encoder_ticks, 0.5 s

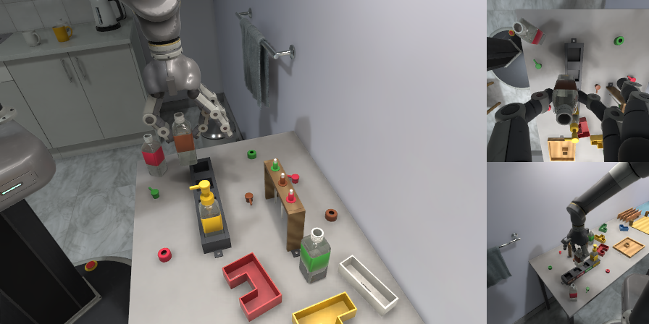R joints -44 19 23 116 -25 55 8, 272 417 199, 0 -1 -100, 65 76 0, 35, tips 0 -35 175, 30 97 175, 0 23 177, -30 97 175. Torso joints 703. Base. Camera 770 63 578, -53 57 -63, 77 63 -7
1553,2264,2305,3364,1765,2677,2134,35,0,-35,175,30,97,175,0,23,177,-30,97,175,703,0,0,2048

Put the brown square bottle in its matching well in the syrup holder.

1458,2371,2298,3311,1719,2618,2249,21,0,-13,168,30,94,176,0,-11,162,-30,94,176,703,0,0,2048
